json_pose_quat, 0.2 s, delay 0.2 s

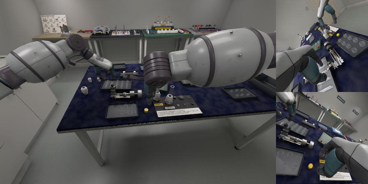R 660 -75 115, 0 0 -100, 97 -26 0, 40, tips 21 28 153, 34 88 155, 9 88 154. L 847 179 113, 20 0 -98, -3 100 -1, 17, tips 21 -32 153, 23 -84 155, 8 -54 92. Base. Head -1 40. Camera 259 -2 495, 76 -2 -65, -2 -100 0
{"right": {"position": [0.660, -0.075, 0.115], "rotation": [0.001, -0.793, -0.609, 0.002], "gripper": 0.040, "thumb": [0.021, 0.028, 0.153], "index": [0.034, 0.088, 0.155], "middle": [0.009, 0.088, 0.154]}, "left": {"position": [0.847, 0.179, 0.113], "rotation": [0.099, -0.014, 0.995, -0.002], "gripper": 0.017, "thumb": [0.021, -0.032, 0.153], "index": [0.023, -0.084, 0.155], "middle": [0.008, -0.054, 0.092]}, "base": [0.000, 0.000, 0.000], "head": [-0.023, 0.703]}

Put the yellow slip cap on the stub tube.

{"right": {"position": [0.660, -0.075, 0.060], "rotation": [0.002, -0.793, -0.609, 0.000], "thumb": [0.022, 0.028, 0.153], "middle": [0.009, 0.088, 0.155]}, "left": {"position": [0.851, 0.181, 0.111], "rotation": [0.104, -0.010, 0.995, 0.005], "index": [0.022, -0.085, 0.155], "middle": [0.008, -0.054, 0.093]}, "head": [-0.026, 0.704]}
